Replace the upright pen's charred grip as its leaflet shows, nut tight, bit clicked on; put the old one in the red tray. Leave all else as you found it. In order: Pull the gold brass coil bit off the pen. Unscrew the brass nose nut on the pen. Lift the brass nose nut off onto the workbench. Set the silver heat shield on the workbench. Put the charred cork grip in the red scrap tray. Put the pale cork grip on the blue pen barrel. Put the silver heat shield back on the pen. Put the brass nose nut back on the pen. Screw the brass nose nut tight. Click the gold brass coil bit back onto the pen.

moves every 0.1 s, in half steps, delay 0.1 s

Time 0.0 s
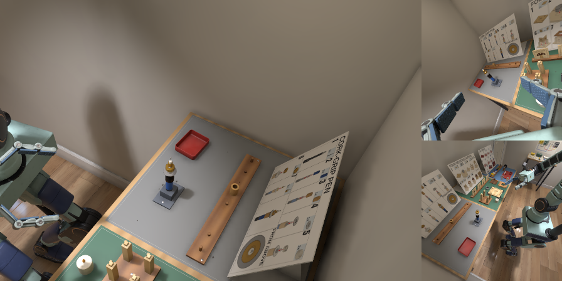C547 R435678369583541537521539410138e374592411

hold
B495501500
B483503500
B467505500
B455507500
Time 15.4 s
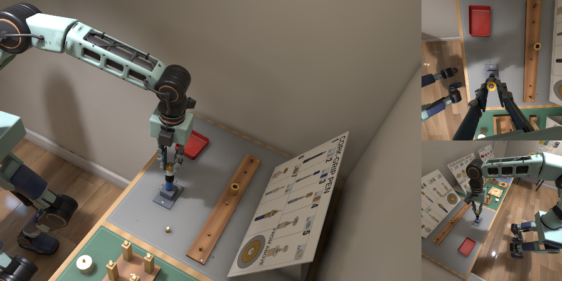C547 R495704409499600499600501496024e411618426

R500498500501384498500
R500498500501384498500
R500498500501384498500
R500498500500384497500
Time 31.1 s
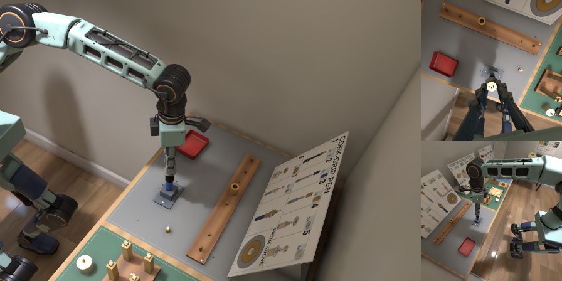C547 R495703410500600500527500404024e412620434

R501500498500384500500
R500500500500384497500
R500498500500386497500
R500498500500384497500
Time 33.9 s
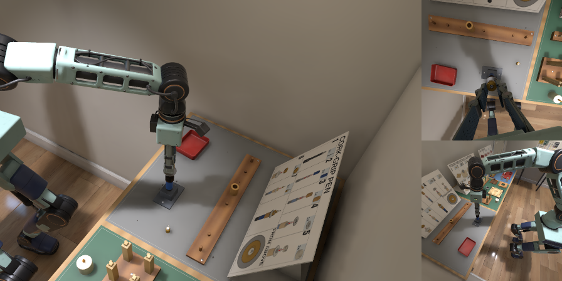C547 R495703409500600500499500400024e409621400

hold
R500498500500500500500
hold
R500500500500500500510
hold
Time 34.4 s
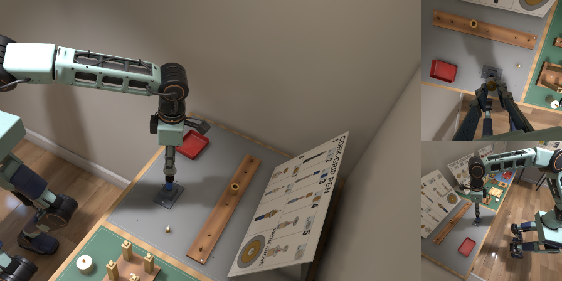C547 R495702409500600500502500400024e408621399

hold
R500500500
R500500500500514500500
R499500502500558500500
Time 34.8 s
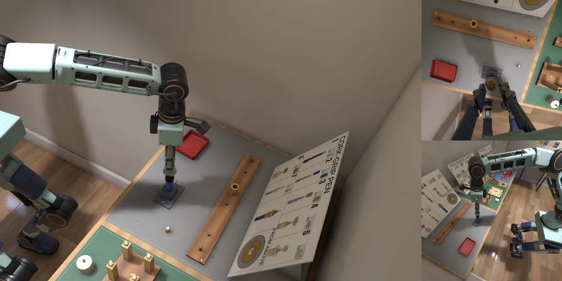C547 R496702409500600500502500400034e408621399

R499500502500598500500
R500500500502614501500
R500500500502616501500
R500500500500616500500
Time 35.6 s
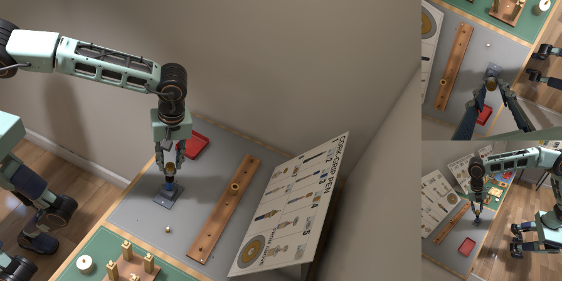C547 R495702409500600501400500500034e408618409

R499500502499616502500
R500500500502614501500
R502500501502616501500
R500500500502616501500
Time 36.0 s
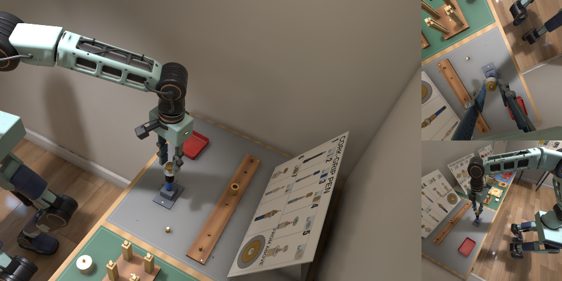C547 R495702409500600500428500569034e408617413

R500502500499614502500
R500502500499616502500
R502500501502616501500
R500500500502616501500
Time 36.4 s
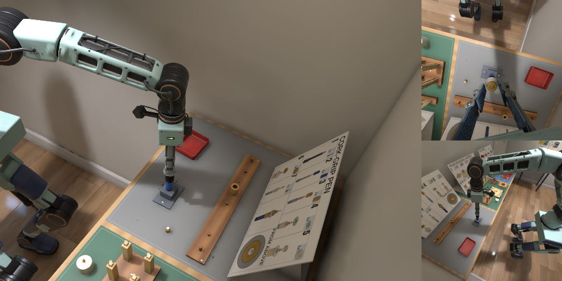C547 R496702410500600500518500598034e409617418

R498500499500616500500
R500500500500616500500
R500500500500614500500
R500502500502616501500
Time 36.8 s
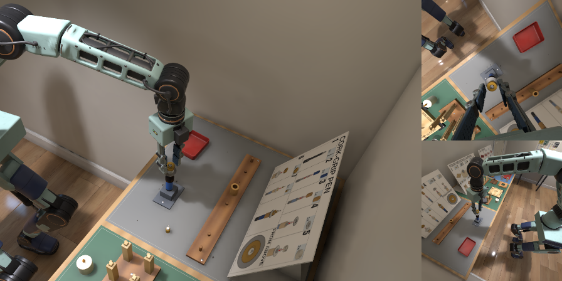C547 R495702409500600500581500559034e409617422

R499502502502616501500
R500500500500616503500
R500500500499616502500
R500500500500616500500
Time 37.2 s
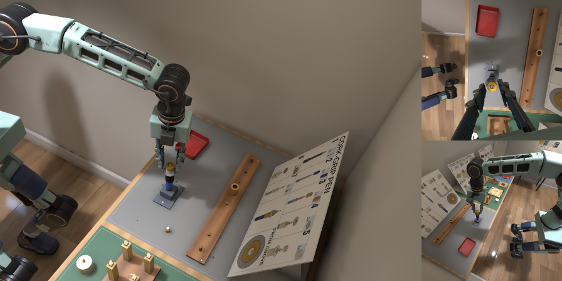C547 R495702409499600500594501465034e411618428

R500500500500616500500
R500500500502618501500
R502502501502616501500
R500500500499616502500
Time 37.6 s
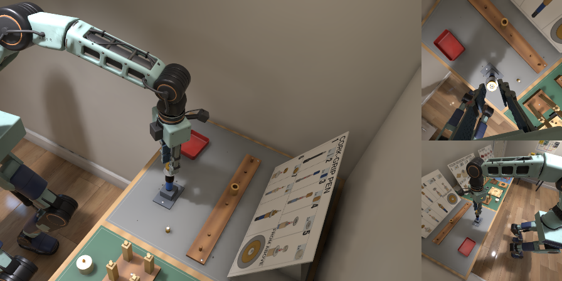C547 R495702410500600501534501406034e412620432

R500500500499602502500e508514531
R500500500500558500500
hold
R500500500500502500500
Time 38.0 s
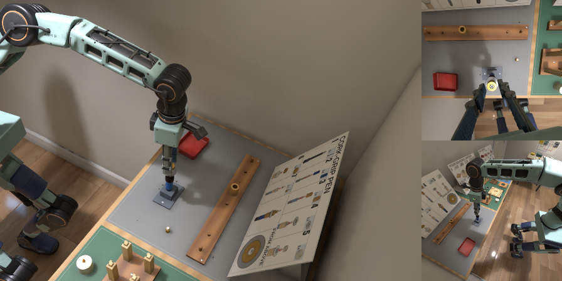C547 R495702409500600500476500403034e412621436

hold
hold
R500500500500498500479
hold
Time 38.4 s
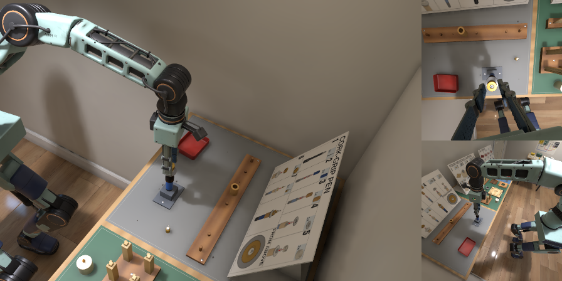C547 R495702410500600500476500403034e413622436

R500498500500500500500
hold
hold
R500500500
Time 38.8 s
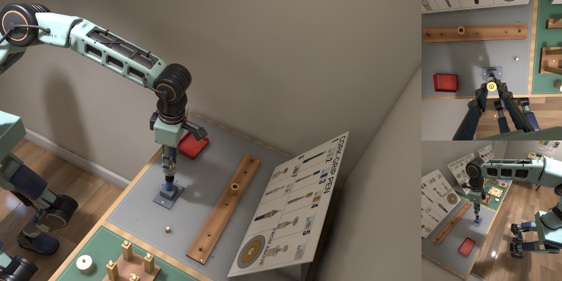C547 R495702410500600500476500403025e413622436

R500500500500486500500
R500500500500442500500
R500500500500402500500
R500498500501386498500
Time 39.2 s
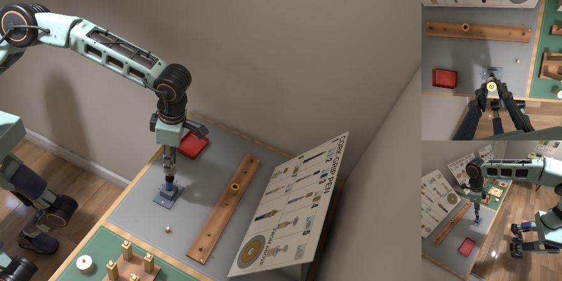C547 R495702410500600500505500400025e412621434

R500498500501384498500
R500498500500384497500
R500498500500384497500
R500498500500386500500
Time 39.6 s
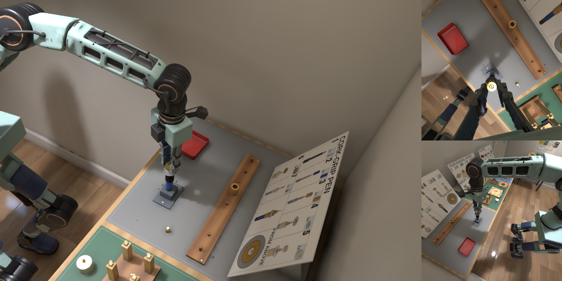C547 R495703410500600500580500440025e411619429

R501498498500384500500
R500498500500382497500
R500498500500384497500
R500498500500384497500
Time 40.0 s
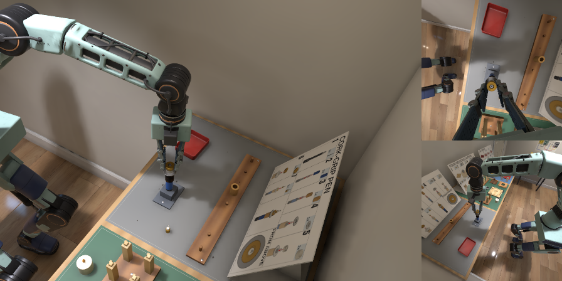C547 R495703409500600500597500522025e410618424

R500498500501386498500
R500498500501384498500
R500498500500382500500
R500498500498382499500
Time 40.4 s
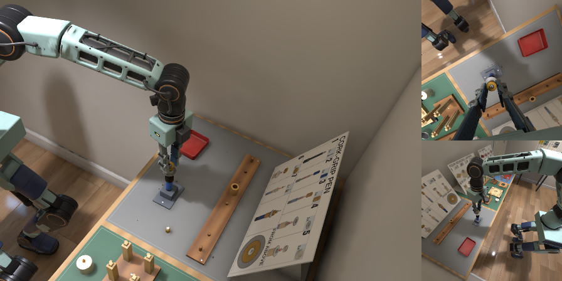C547 R495702409500600500556500583025e409617420

R500498500501384498500
R500498500501384498500
R500498500501384498500
R499498502500386500500
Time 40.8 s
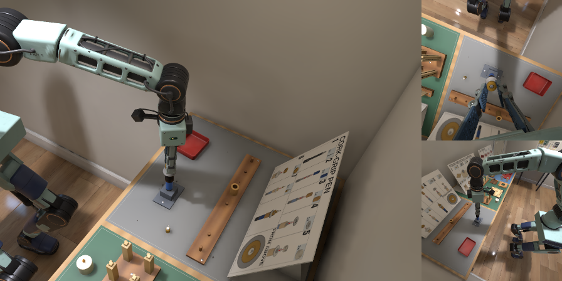C547 R496702409500600500461500592025e409617414

R500498500500384500500
R500498500500384500500
R500498500500384500500
R500498500500384500500
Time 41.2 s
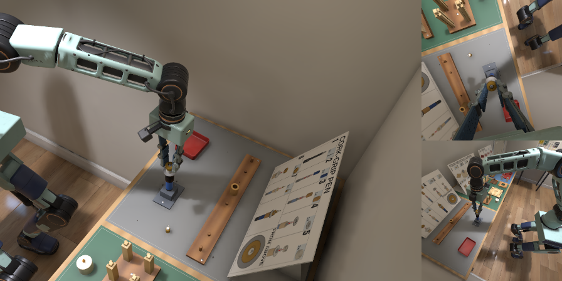C547 R496702409500600500408500540025e409618411

R498498499501384498500
R498498499501382498500
R500498500498384499500
R500498500498384499500
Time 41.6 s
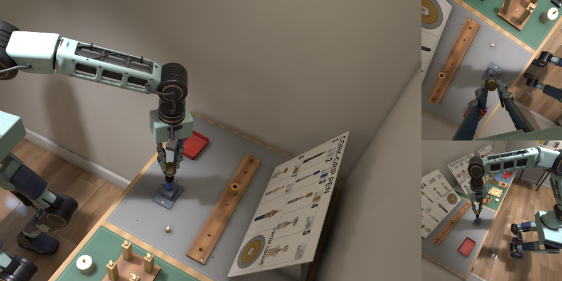C547 R495702409500600500416500446025e408619405

R500498500500386500500
R498498499500388500500
R500500500500400500500
R500496500501438498500
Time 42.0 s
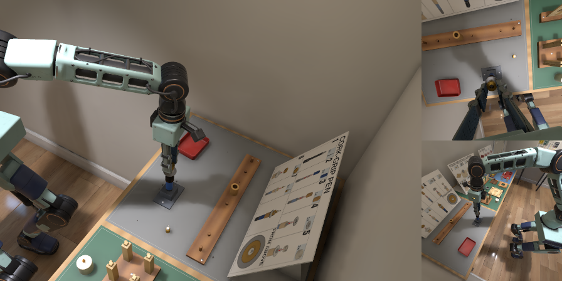C547 R495702409500600500485500401025e408621400

R500494500
R499486502
R500482500
R500484500
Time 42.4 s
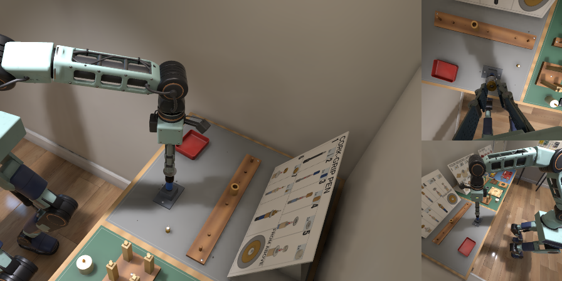C547 R495700409500600500502500400025e408620399

R500490500
hold
hold
hold
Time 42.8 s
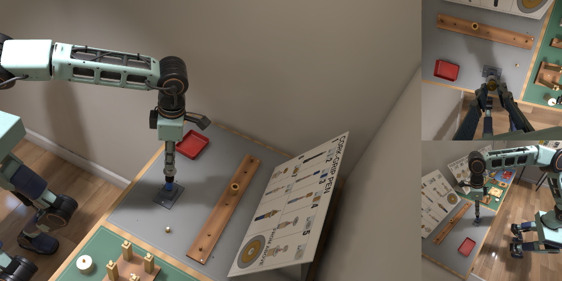C547 R495698409500600500502500400025e408620400

R498496499e499502492
R497492492e496500489
R486490470500510500500e486492485
R475490447500522500500
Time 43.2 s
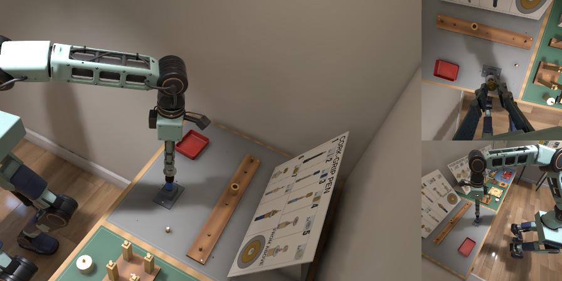C547 R494697407500600500499500400025e406619398

R463500426500530500500
R458518414500536500500
R463548421500542503500
R473572437500546503500
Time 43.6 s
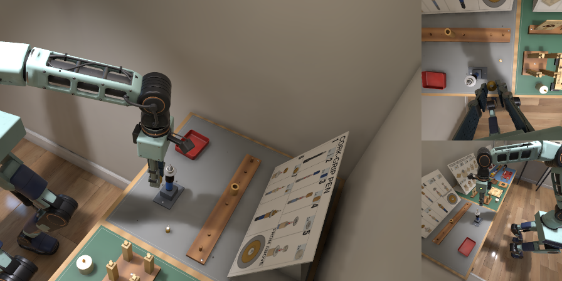C547 R487699392500600500477500403025e400616394

R483594459499546502500
R487604473498544499500
R493604484498538499500
R495594490500532500500
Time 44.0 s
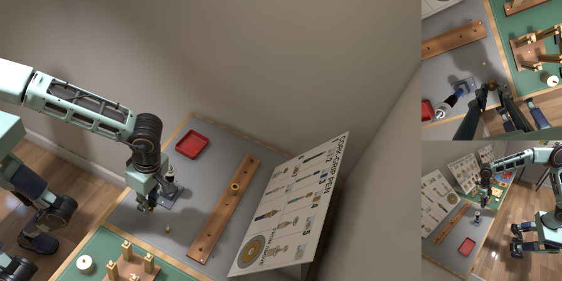C547 R483722383500600500444500417025e401619389

R497574495500524500500
R498550496498516499500
R498530496498508499500
R501520498
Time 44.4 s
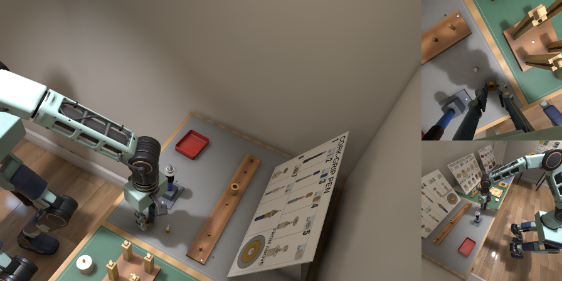C547 R482735382500600500433500426025e405623388

R500512500
R500508500
R500504500
hold
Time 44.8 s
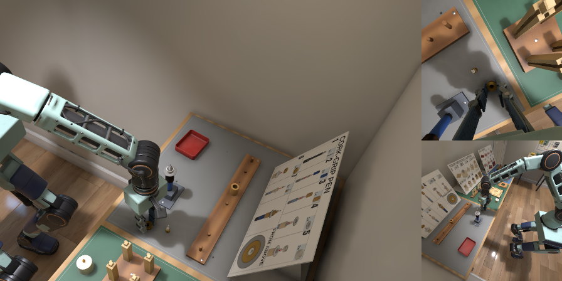C547 R483737382500600500433500426025e405624387

hold
R500500500500500500511
hold
hold
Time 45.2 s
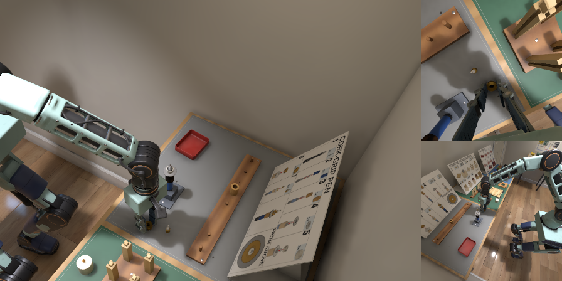C547 R483737382500600500433500426036e405624387

hold
R500498500
R500494500
R500484500
R500462503
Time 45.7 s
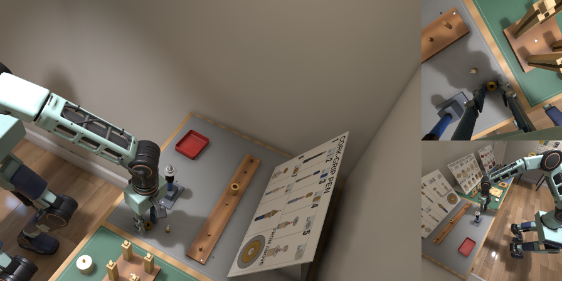C547 R482737382500600500433500426036e405624387

R501438508500500497516
R501416514490496487500
R504400520480492475500
R505394525476490469500
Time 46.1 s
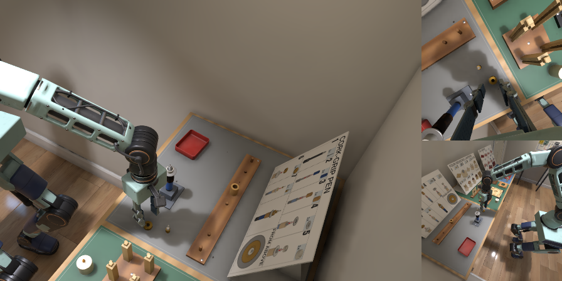C547 R483721384507600495435501424049e395612394

R505398531476490469500
R509410545473490467500
R512426563472490462500
R513460577472490462500
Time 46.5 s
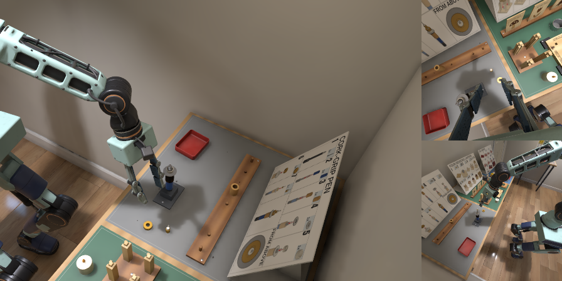C547 R484702390530593480440502420052e383601406

R515490584473490464500
R515512581478490470500
R512522569483492477500
R507518541490496487500
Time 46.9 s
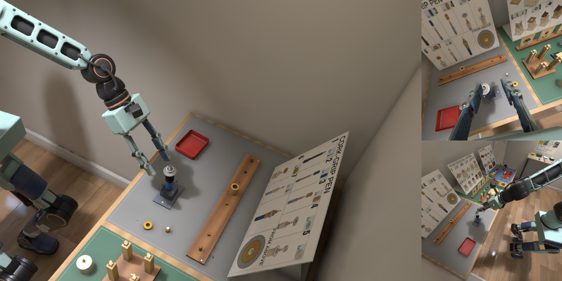C547 R487698408554577467447501415052e375597419

R506510521497498492500
hold
R500502503
hold
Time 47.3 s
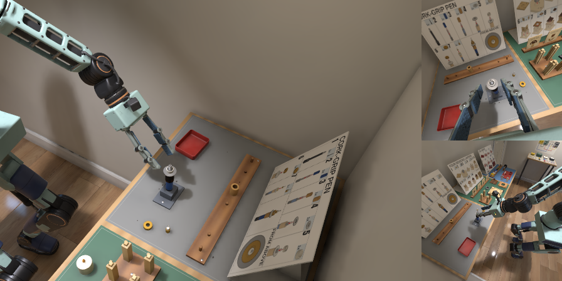C547 R488701414561571464449500414052e378597422

hold
hold
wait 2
R503502497500500500497
R505506497
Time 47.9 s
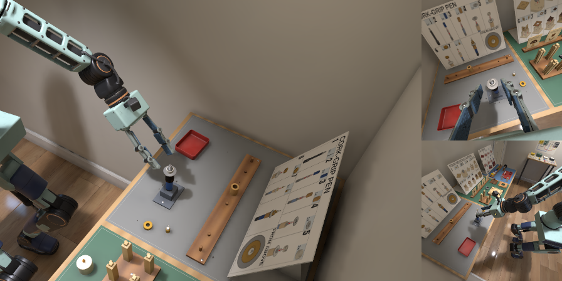C547 R488701414561571465449500414052e377597422

R511514494
R519522490
R522526487
R520524489
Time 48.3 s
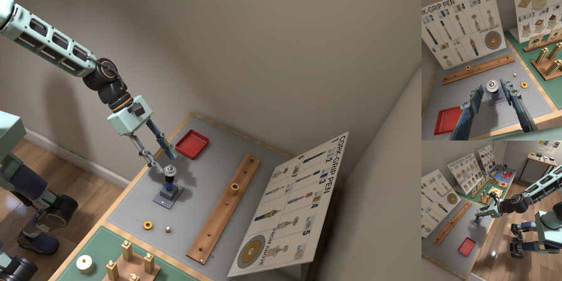C547 R491704412560571464449500414049e381599422

R514516493
R508508497
hold
hold
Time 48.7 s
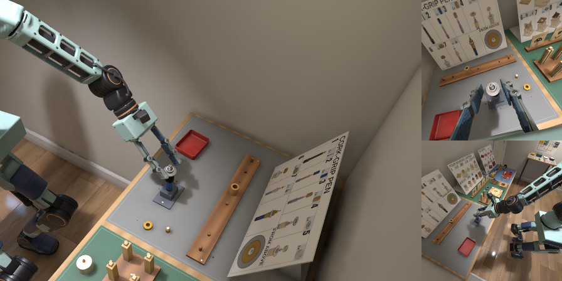C547 R494707411560571464449500414049e385601421

R500500500500500500479
hold
hold
hold
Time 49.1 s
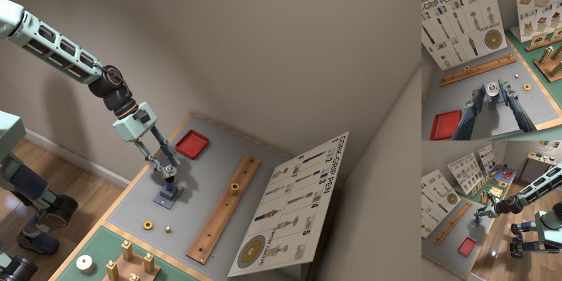C547 R494707411560571464449500414037e386601421

hold
hold
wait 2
R500496500
R500490500
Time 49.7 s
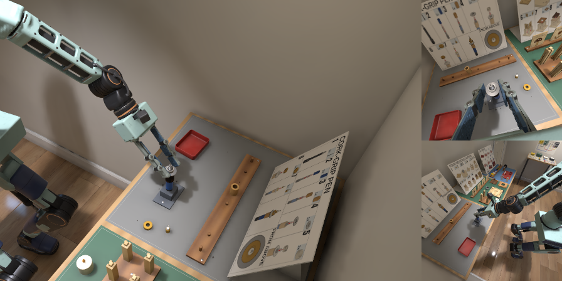C547 R494707411560571464449500414036e385601421

R500476500
R498462499
R497456500
R500458500
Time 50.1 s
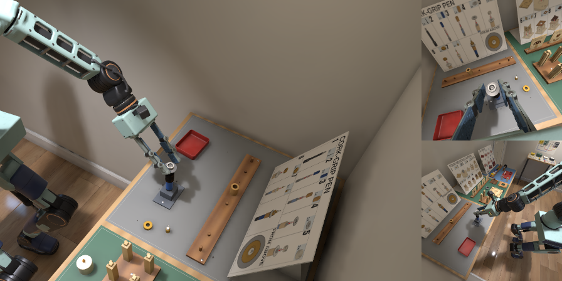C547 R494701411561571465449500414036e381599421

R500470500
R500484500
hold
hold
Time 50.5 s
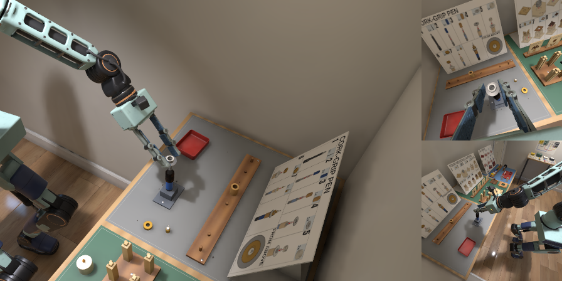C547 R494696411561571465449500414036e379598421

hold
hold
R495500496
R487500491
R469500478500502500500
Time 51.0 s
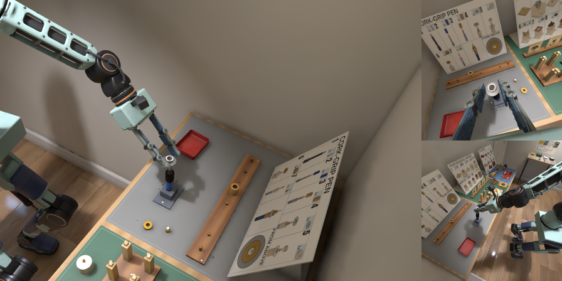C547 R493696410560571464449500414036e378597421

R451504465500504500500
R439518458500506500500
R437534457499506502500
R449556464499508502500
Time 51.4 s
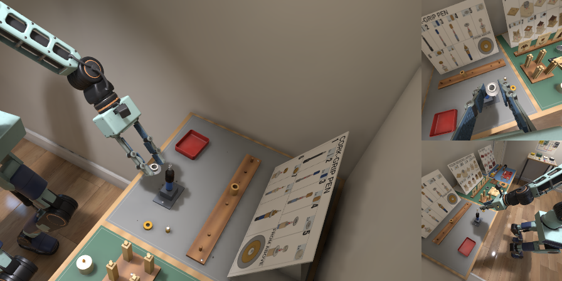C547 R481699401559571462446500416036e370595421

R462574473499508502500
R479586485500506500500
R488590492500506500500
R493590496500506500500
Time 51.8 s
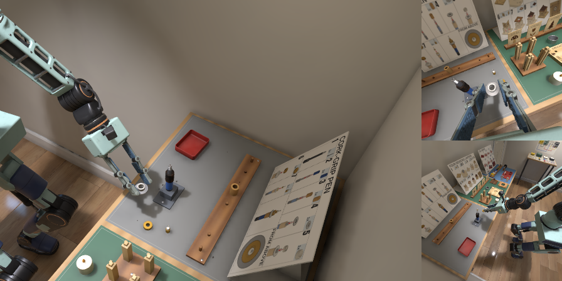C547 R475715397557571459442500418036e376597420

R497584497500504500500
R496570499502504501500
R496554499
R498534499
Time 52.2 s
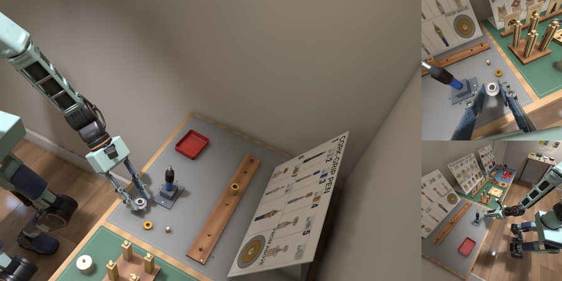C547 R474733397556571457440500420036e393605417

R500522500
R500512500
R498508499
hold
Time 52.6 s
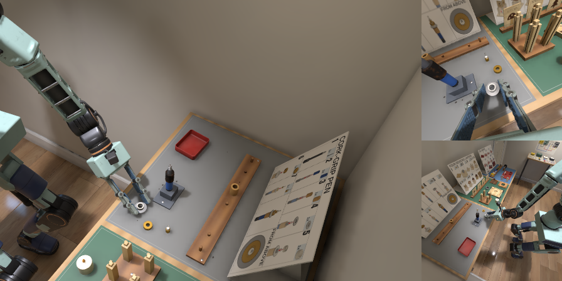C547 R474736397556571458440500420036e396607416

R498504499500500500500
hold
hold
R500504500500500500513
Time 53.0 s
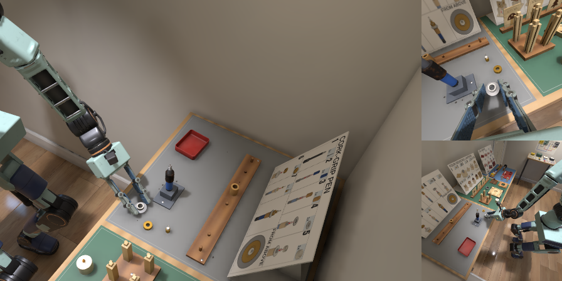C547 R474736397556571458440500420036e396607416

hold
hold
hold
hold
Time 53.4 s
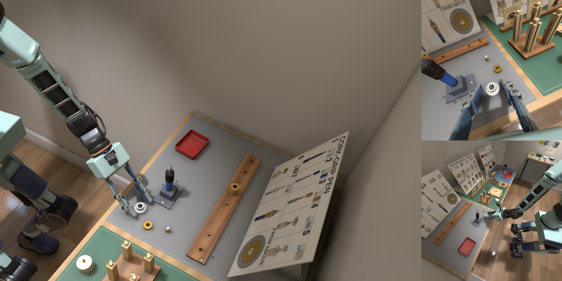C547 R474736397556571458440500420049e397607416

R497496500
R496488502
R495468506
R494448510500500500491
R498424514498498499500
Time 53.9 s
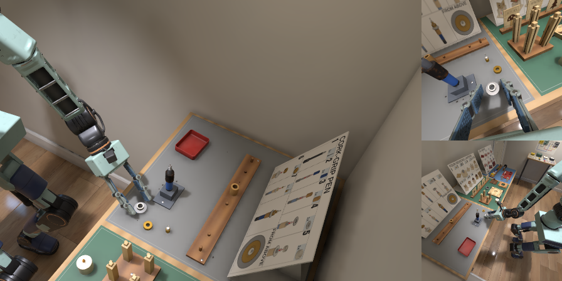C547 R473732398556571458440500420049e390603418

R507410516498494499500
R514404520498492499500
R522408524498492499500
R536426538497492497500
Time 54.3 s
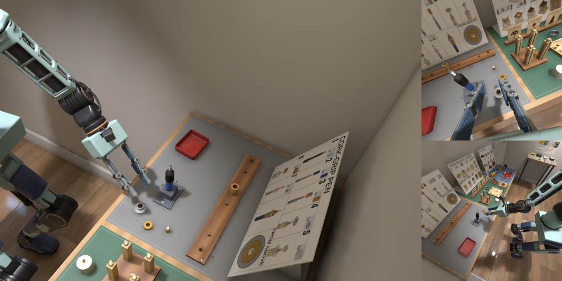C547 R475712402559570460443500418040e374596422

R549450550497492497500
R551480551497492497500
R542500544498494496500
R526506528500496497500
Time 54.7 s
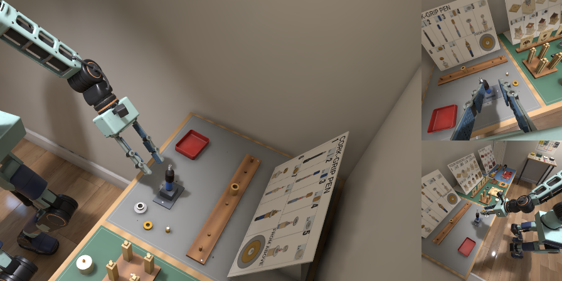C547 R484704412562568462448500414040e377597423

R512504513
R505504504
hold
R502500501
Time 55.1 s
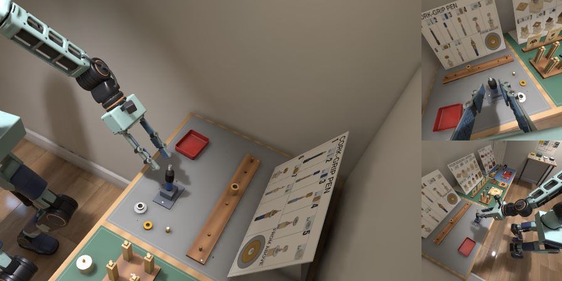C547 R487705415563568462449500414040e379598424

hold
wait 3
R501502498500500500497
R505506497
R513516490
